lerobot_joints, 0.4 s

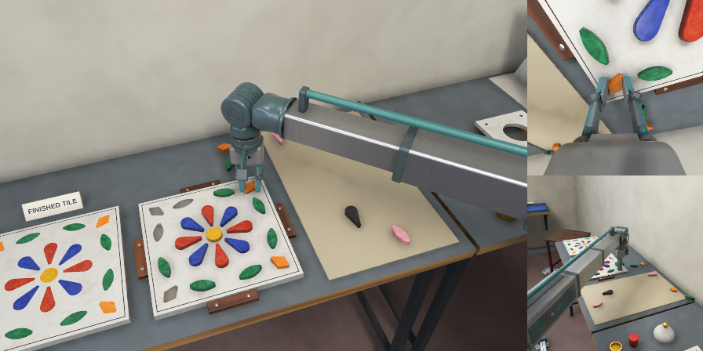R joints -35 91 198 199 0 -91 -115, 748 496 33, 0 0 -100, 49 87 0, 24. Torso joints 557. Base. Camera 69 776 780, 65 -30 -70, -46 -89 -4
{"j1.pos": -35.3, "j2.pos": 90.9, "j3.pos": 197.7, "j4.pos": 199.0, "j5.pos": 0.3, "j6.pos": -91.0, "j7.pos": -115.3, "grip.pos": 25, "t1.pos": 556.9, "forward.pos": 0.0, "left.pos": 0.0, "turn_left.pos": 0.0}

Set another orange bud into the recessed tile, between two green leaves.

{"j1.pos": -35.3, "j2.pos": 90.8, "j3.pos": 197.7, "j4.pos": 199.0, "j5.pos": 0.3, "j6.pos": -91.0, "j7.pos": -115.3, "grip.pos": 40, "t1.pos": 556.8, "forward.pos": 0.0, "left.pos": 0.0, "turn_left.pos": 0.0}
